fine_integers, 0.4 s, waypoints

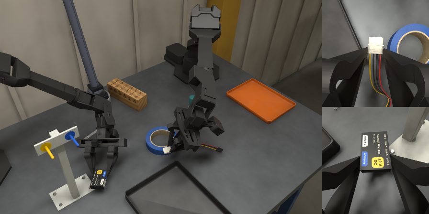R 321 -159 36, 63 -47 -62, -66 -74 -11, 39. L 398 53 77, -24 -35 -91, -90 44 6, 22. Camera 866 -344 777, -60 45 -66, 60 80 0
32069,-15927,3640,24459,-10096,12503,3899,39794,5301,7653,14617,-23121,2382,2204

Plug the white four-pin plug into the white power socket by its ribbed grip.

32527,-14566,3461,26218,-6662,13230,2898,37918,1648,6487,16426,-22047,3052,1204
